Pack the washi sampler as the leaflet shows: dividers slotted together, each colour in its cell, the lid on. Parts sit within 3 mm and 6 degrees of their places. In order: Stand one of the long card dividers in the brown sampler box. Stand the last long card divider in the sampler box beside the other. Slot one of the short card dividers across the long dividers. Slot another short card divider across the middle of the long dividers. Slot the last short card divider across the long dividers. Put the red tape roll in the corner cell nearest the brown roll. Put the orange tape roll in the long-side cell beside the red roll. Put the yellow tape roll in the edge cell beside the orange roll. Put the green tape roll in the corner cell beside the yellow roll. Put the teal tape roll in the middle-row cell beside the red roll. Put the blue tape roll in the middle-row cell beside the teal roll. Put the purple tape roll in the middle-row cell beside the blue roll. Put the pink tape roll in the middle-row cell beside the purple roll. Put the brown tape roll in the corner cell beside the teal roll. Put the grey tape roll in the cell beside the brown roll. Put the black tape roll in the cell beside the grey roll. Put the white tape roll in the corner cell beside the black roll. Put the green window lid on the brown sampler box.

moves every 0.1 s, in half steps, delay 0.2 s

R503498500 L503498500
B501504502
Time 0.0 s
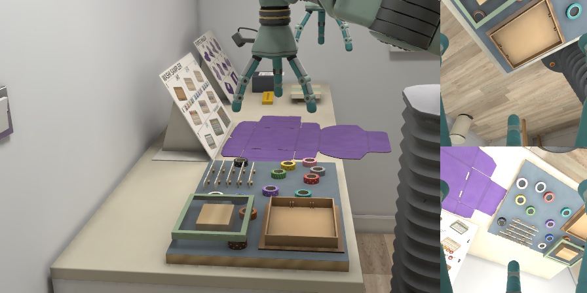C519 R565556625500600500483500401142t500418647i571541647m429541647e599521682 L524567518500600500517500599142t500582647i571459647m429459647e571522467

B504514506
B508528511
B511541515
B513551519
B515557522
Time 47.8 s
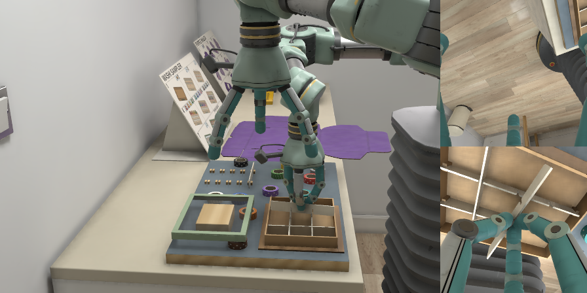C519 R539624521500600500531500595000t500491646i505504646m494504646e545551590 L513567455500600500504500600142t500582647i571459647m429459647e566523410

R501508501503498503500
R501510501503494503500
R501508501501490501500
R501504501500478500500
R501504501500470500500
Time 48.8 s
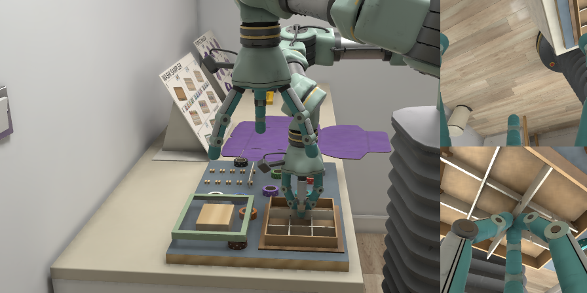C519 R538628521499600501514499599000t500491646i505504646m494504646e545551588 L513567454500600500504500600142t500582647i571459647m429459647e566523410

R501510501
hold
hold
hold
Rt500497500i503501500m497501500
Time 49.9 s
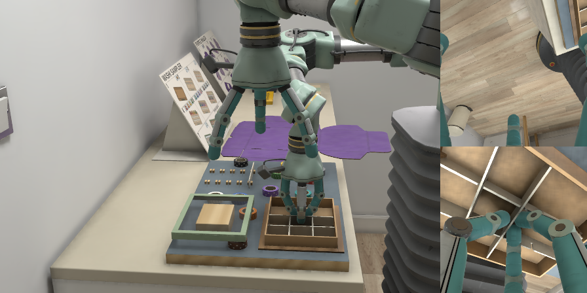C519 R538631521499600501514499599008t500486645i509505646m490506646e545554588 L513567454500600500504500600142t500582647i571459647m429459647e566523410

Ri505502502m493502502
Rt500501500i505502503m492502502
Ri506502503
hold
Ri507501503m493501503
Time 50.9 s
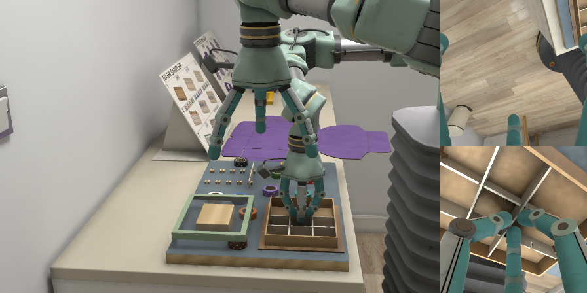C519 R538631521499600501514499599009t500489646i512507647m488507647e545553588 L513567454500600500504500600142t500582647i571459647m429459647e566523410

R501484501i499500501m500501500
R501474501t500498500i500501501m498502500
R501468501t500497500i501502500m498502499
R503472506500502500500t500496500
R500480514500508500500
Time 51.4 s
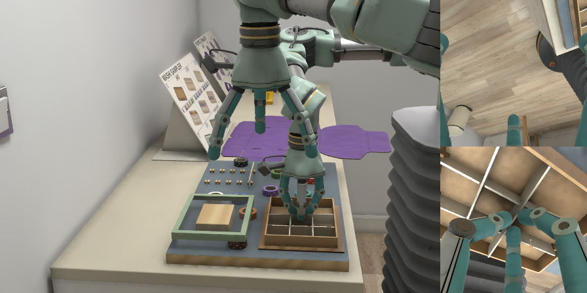C519 R538629521499600501514499599011t500489646i513507647m488507647e545552588 L513567454500600500504500600142t500582647i571459647m429459647e566523410

R495488528499518501500
R488492547499528501500
R483494561499536501500
R483494567500542500500
R483494570500544500500e517514560
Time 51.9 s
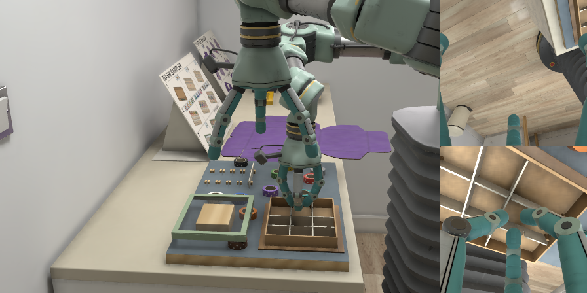C519 R536625527499600501526499597016t500485646i514508647m486508646e546549596 L513567454500600500504500600142t500582647i571459647m429459647e566523410

R483494570500544500500
R482496568500542500500
R482496568500542500500
R483498567500542500500
R485498568499542501500
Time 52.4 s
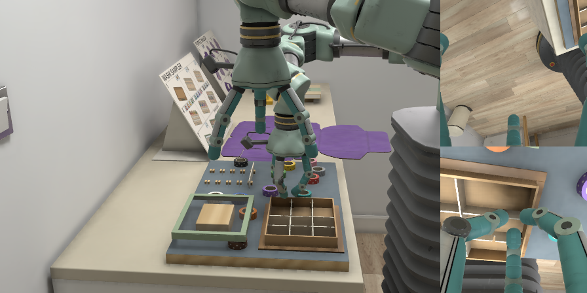C519 R532624542499600501557500582016t500485646i514508647m486508646e550551609 L513567454500600500504500600142t500582647i571459647m429459647e566523410

R482498568499542501500
R482500568500542500500
R482500568500542500500
R483502567500542500500
R482502568500542500500
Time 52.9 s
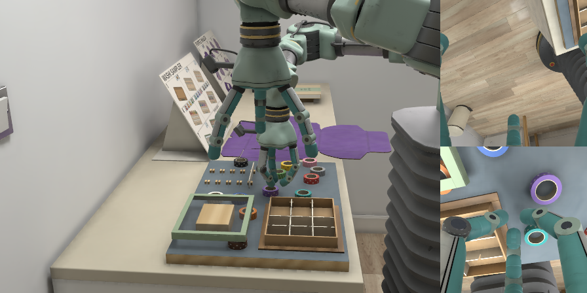C519 R527624557500600501581500559016t500485646i514508647m486508646e556553621 L513567455500600500504500600142t500582647i571459647m429459647e566523410

R482502568500544500500
R482504568500544500500
R483506567500542500500
R483506567500542500500
R483506567500542500500
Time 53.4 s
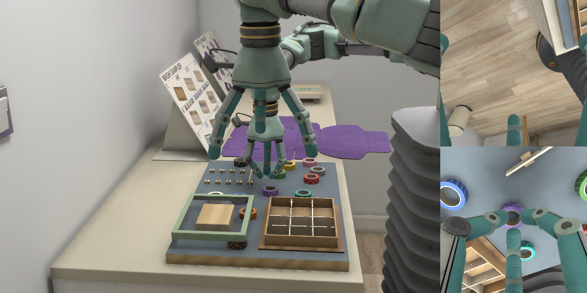C519 R522625572500600500596500529016t500485646i514508647m486508646e562555630 L513567455500600500504500600142t500582647i571459647m429459647e566523410

R483506567499542501500
R483508567499542501500
R484508560500538500500
R490508543500528500500
R495508526500516500500
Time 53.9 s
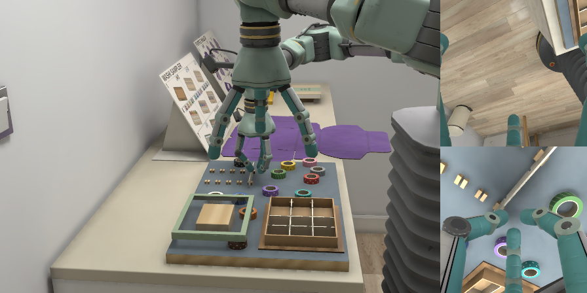C519 R518627586500600500600500499016t500485646i514508647m486508646e567557636 L513567455500600500504500600142t500582647i571459647m429459647e566523410

R499512510
R500516503501502501500
R501518499
R503514500
hold
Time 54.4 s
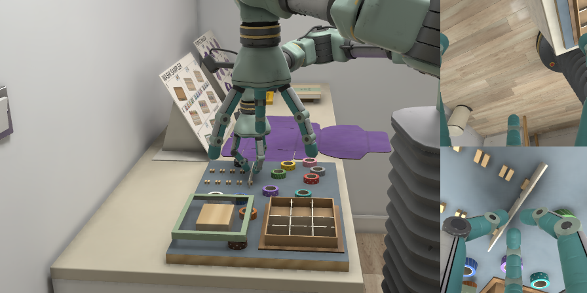C519 R516631592500600500599500485016t500485646i514508647m486508646e569559638 L513567455500600500504500600142t500582647i571459647m429459647e566523410

hold
hold
Rt500503500i496497499m503498500
Rt500504500i495497499m504498500
Ri495497500
Rt500504500i496498500m504498500
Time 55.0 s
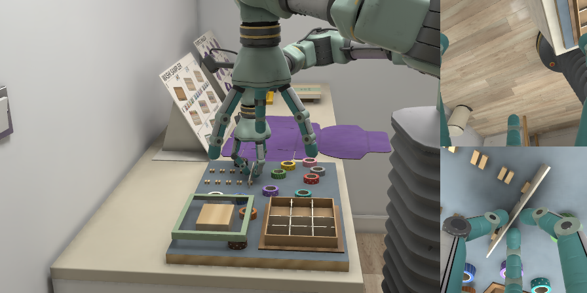C519 R516632592500600500599500486015t500485646i514508647m486508646e569560638 L513567455500600500504500600142t500582647i571459647m429459647e566523410

Rt500504500i496498500m504498500
Rt500504500i495497500m504498500
Rt500499500i495497500m504497500
Rm504497500
Rt500504498i496496497m503497498
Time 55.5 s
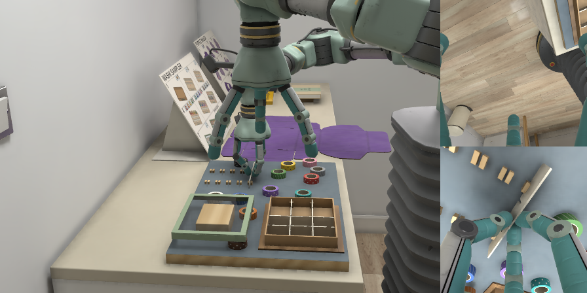C519 R516632592500600500599500486003t500490647i507505648m492506647e569560638 L513567455500600500504500600142t500582647i571459647m429459647e566523410

Rt500510496i490494493m509494494
Rt500515493i484491488m515492489
Rt500514493i483490488m516491489
Rt500514493
R503488500m515491489
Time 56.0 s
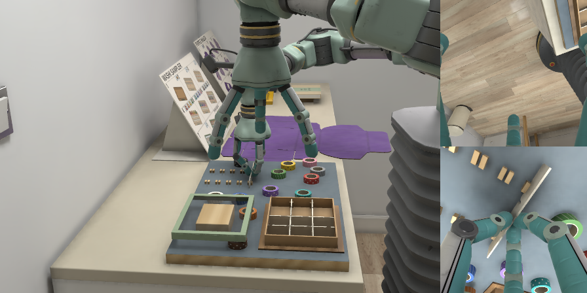C519 R516632592500600500599500486000t500491646i505504647m494504646e569560638 L513567455500600500504500600142t500582647i571459647m429459647e566523410

R503480500
R503468500
R503462497
R504468493500496500500
R508478483500488500500
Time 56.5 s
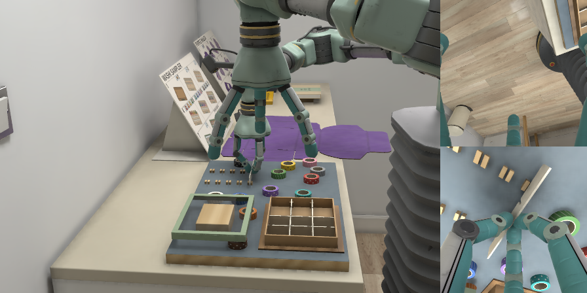C519 R516629592499600500599501486000t500491647i505504647m494504646e569557638 L513567455500600500504500600142t500582647i571459647m429459647e566523410

R515486467500478500500
R521488451500468500500
R524486440500460500500
R527486437500458500500
R525488439500458500500
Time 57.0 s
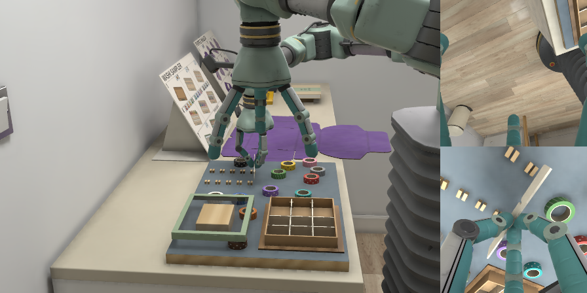C519 R519625586499600500600501501000t500491647i505504647m494504646e567555636 L513567455500600500504500600142t500582647i571459647m429459647e566523410

R525490439500460497500
R525490439499460499500
R525490439499458499500
R525492439500458500500
R525494439500458500500
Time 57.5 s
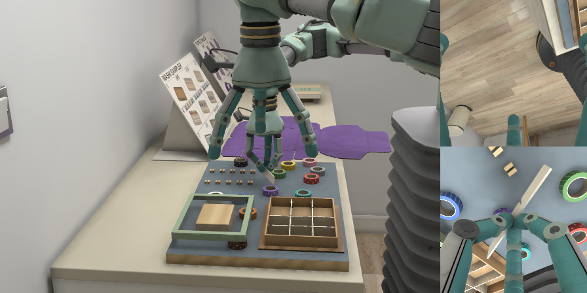C519 R524623572500600500595500533000t500491646i505504647m494504646e562553630 L513567455500600500504500600142t500582647i571459647m429459647e566523410

R525496439500460500500
R527496440500460500500
R527496440500458500500
R527498440499458501500
R525498439497458500500
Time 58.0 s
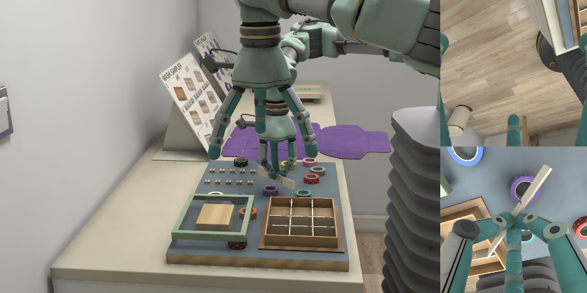C519 R530622558500600500579500561000t500491646i505504647m494504646e556551621 L513567455500600500504500600142t500582647i571459647m429459647e566523410

R525500439499460499500
R525500439500460500500
R527502440500460500500
R527502440500458500500
R524502443500460500500
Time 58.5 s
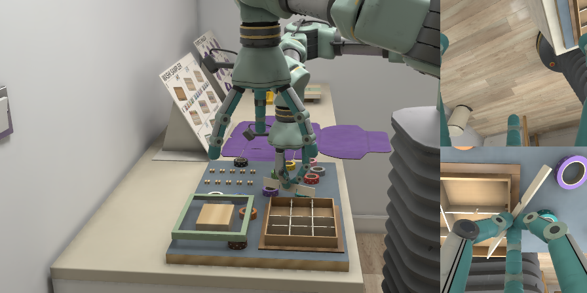C519 R536622543500600500555500584000t500491646i505504647m494504646e551551610 L513567454500600500504500600142t500582647i571459647m429459647e566523410

R519504454499468501500
R515504470499480501500
R510502487499490499500
R506500497
hold
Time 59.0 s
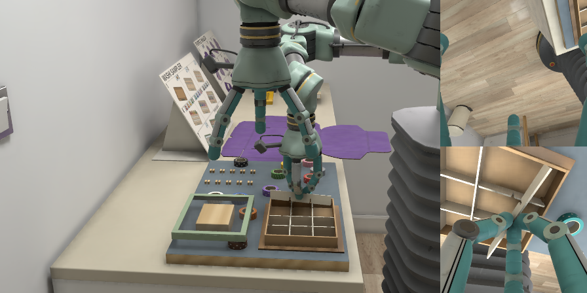C519 R540624533500600500533500595000t500491646i505504647m494504646e548551601 L513567454500600500504500600142t500582647i571459647m429459647e566523410

hold
hold
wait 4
R500504503503498503500
R500508503
R501510501503494503500
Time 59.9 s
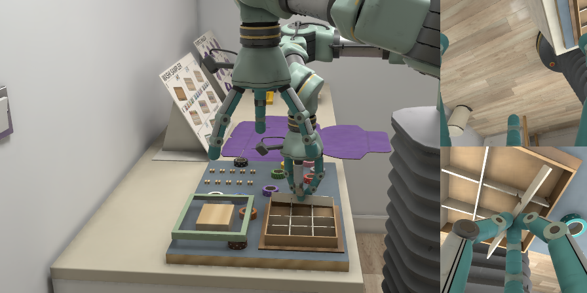C519 R540624533501600500532500595000t500491646i505504647m494504646e548551601 L513567454500600500504500600142t500582647i571459647m429459647e566523410

R501508501501490501500
R503506503500478500500
R503506503500470500500
R501508501500474500500
R501512501
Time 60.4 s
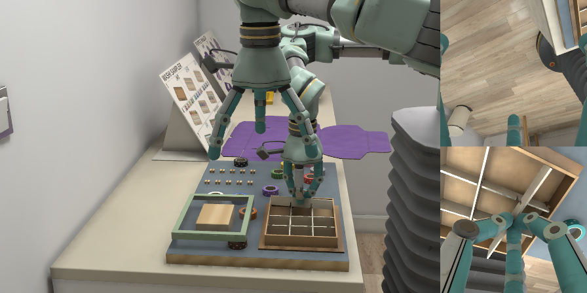C519 R540626533499600501523499597000t500491646i505504647m494504646e547551600 L513567454500600500504500600142t500582647i571459647m429459647e566523410

R501516501
R503518503
R503516503
R501510501
R501504501
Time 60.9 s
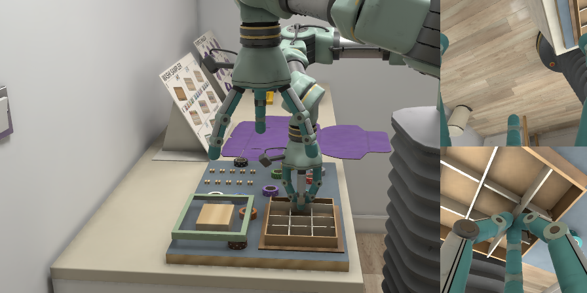C519 R540630533499600502514499599000t500491646i505504647m494504646e547553599 L513567454500600500504500600142t500582647i571459647m429459647e566523410

hold
hold
hold
Rt500497500i504501500m496502500
Rt500495500
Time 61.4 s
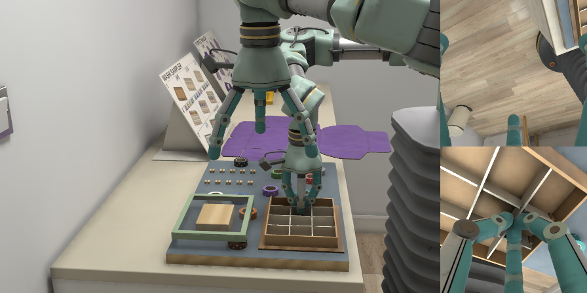C519 R540631533499600502514498599000t500491646i505504647m494504646e547554599 L513567454500600500504500600142t500582647i571459647m429459647e566523410

Rt500495499i504501500m496502500
Ri504501500m497501501
Rt500501500i504501500
Rt500503501i504502500
Rm498501500
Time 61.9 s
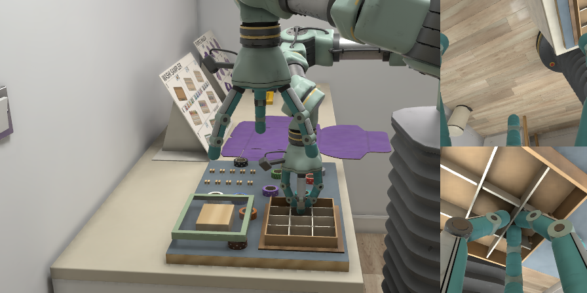C519 R540631533499600502514499599008t500486646i509505646m490506646e547554599 L513567454500600500504500600142t500582647i571459647m429459647e566523410

Rt500502500i505502501m497501500
Ri507502502m496501500
Ri508503503m496501501
Ri508502503m496501502
Ri507501503m496501502
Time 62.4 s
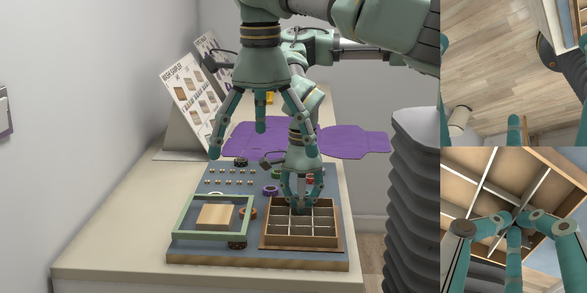C519 R540631533499600502514499599009t500489647i510506645m489507646e547553599 L513567454500600500504500600142t500582647i571459647m429459647e566523410

Rm497500502
Ri506500503
Ri505499502m498499501
Rm498499501
Ri506500502
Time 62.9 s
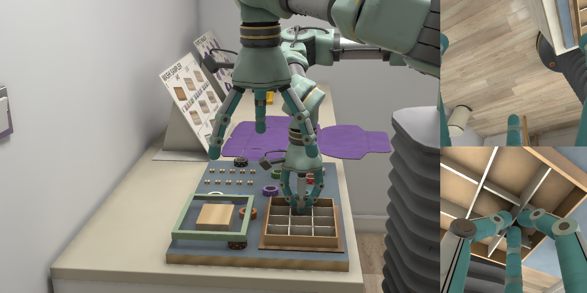C519 R540631533499600502514498599009t500489647i511507646m488507647e547553599 L513567454500600500504500600142t500582647i571459647m429459647e566523410

Rt500501500
Rt500502499m499499500
Rt500503499
Ri507501503
R501492501t500503499m499500500
R501480501i507502503m498501500
R500472503m498501499
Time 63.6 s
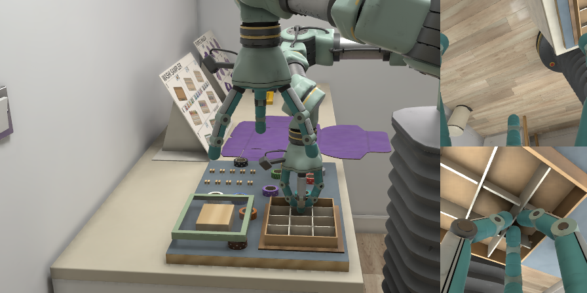C519 R540631533499600502514498599008t500490646i511507647m488506647e547553599 L513567454500600500504500600142t500582647i571459647m429459647e566523410

R501470501t500501499i503501500m499501499
R503478503t500499499i499500498m500500499
Rt500498500i496499498m502499500
Rt500497501i496499499
Rt500498501i497499499m501499501
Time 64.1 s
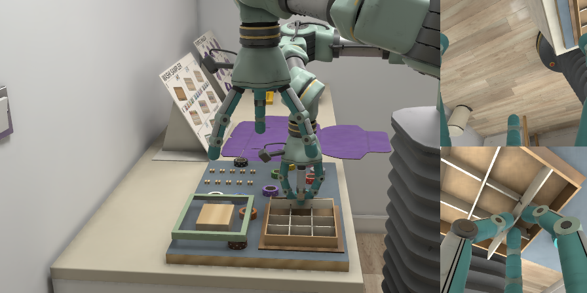C519 R540626533499600502514499599012t500491645i516508648m487508646e547550600 L513567454500600500504500600142t500582647i571459647m429459647e566523410

Rt500499501
hold
Rt500496500i501501500m498501500
R506494511t500488500i508505500m491505500
R509488528t500480500i515509500m484509500
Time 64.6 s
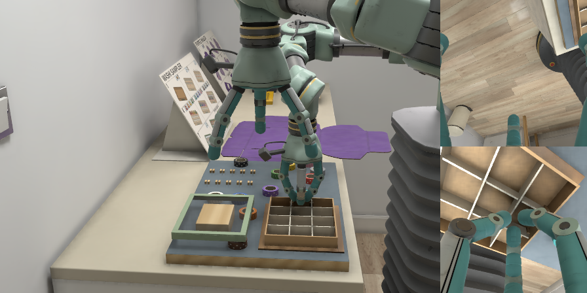C519 R540626533499600502514499599011t500488647i513507647m488507647e547550600 L513567454500600500504500600142t500582647i571459647m429459647e566523410

R518488562t500482500i516509500m484509500
R529492594i511506500
R537498615
R538500622499500499500
R537504621
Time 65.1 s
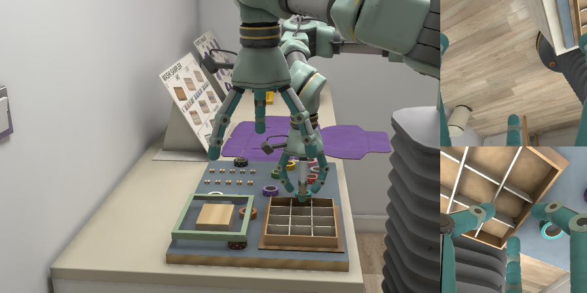C519 R543624545499600501514499599051t500466647i529516647m471516647e553548614 L513567454500600500504500600142t500582647i571459647m429459647e566523410

R536510622499500499500
R537514621
R535518619
R531518598
R522518570
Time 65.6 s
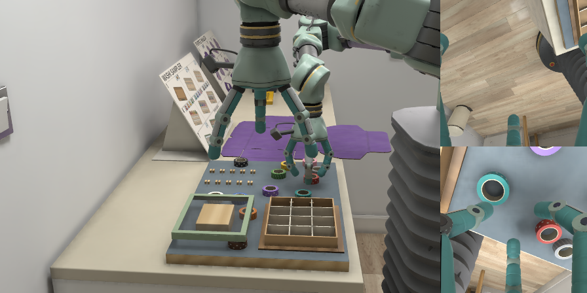C519 R550627572500600500514500599053t500466647i530517647m470517647e571549640 L513567455500600500504500600142t500582647i571459647m429459647e566523410

R514512535
hold
R501500501
R500498500500502500500
hold
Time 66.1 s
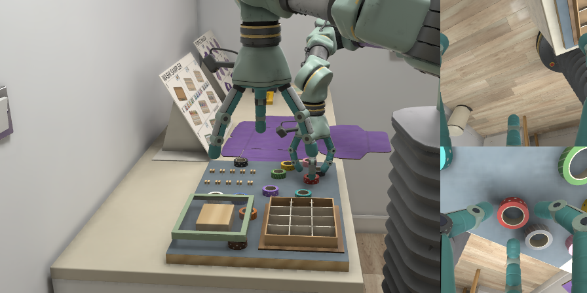C519 R554630584500600500514500599053t500466647i530517647m470517647e578550647 L513567455500600500504500600142t500582647i571459647m429459647e566523410

Rt500503500i498499500m503499500
R503508500t500505500i491495500m509495500
R504522498t500505500m505497500
R504524498t500505500i495498500m505497500
Rt500505500i497498500m503498500
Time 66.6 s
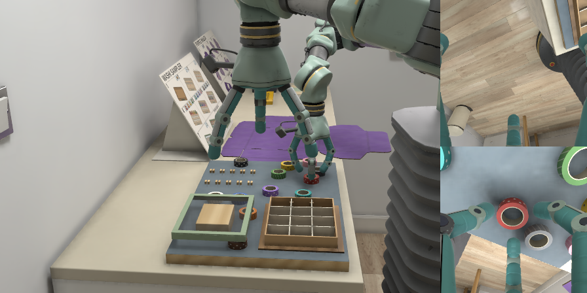C519 R553631584500600500515500599044t500469647i525515647m475515647e578551647 L513567455500600500504500600142t500582647i571459647m429459647e566523410

R501504499t500501499i498499499m503499499
R503500500t500504498i493496497m507496497
R503492500t500507497i489494495m511494495
R503482500i491495496m509495496
R500476500t500506498i492496497m508496497
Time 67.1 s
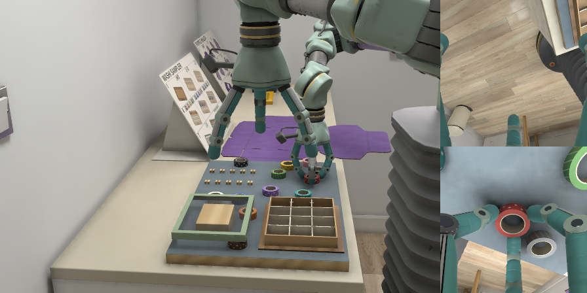C519 R554634584500600500515500599035t500473646i521512646m478513646e578552647 L513567455500600500504500600142t500582647i571459647m429459647e566523410

R501474499
R497478489
R494480475
R480482445
R468482414
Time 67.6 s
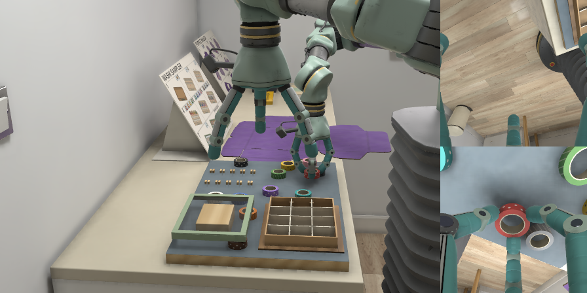C519 R553629583500600500515500599035t500474646i521512646m478513646e577550646 L513567455500600500504500600142t500582647i571459647m429459647e566523410

R461484393
R459486386
R459486386
R460488388
R459488389
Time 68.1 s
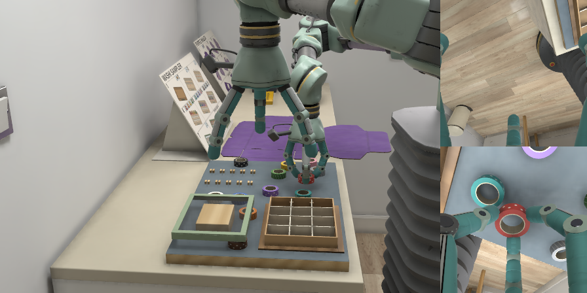C519 R546626563500600500515500599035t500474646i521512646m478513646e559549626 L513567455500600500504500600142t500582647i571459647m429459647e566523410

R459490389
R459492389
R459496389
R459498389
R459498389
